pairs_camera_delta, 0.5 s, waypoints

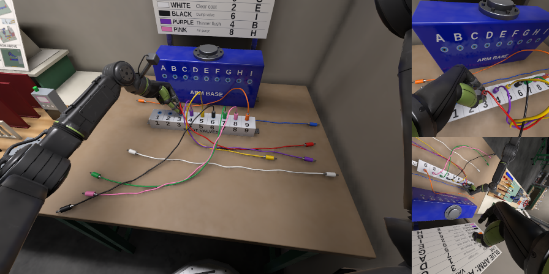R 74 -392 384, -10 -21 97, -68 73 9, 15, tips 15 26 124, 15 68 125, 6 44 74, -10 40 66, -21 39 60. L -96 -108 667, 60 67 43, -11 60 -79, 2, tips 11 -30 125, 17 -50 125, 6 -45 62, -10 -43 56, -22 -42 51. Base. Head -8 49. Camera 504, 0 -66 -75

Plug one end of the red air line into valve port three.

R: position x=+0 y=+0 z=+0 rotation rx=-0.1 ry=-0.2 rz=+0.1 grip=+1 thumb thumb_x=+0 thumb_y=+0 thumb_z=+0 index index_x=+0 index_y=-1 index_z=+0 middle middle_x=+0 middle_y=+0 middle_z=+0 ring ring_x=+0 ring_y=+0 ring_z=+0 little little_x=+0 little_y=+0 little_z=+0 | L: position x=-2 y=+15 z=+13 rotation rx=-0.3 ry=-0.2 rz=+0.2 grip=-2 thumb thumb_x=+9 thumb_y=-34 thumb_z=-14 index index_x=+6 index_y=+27 index_z=-14 middle middle_x=+0 middle_y=+0 middle_z=+0 ring ring_x=+0 ring_y=+0 ring_z=+0 little little_x=+1 little_y=+1 little_z=+2 | base forward=+0 left=+0 turn_left=+0.0
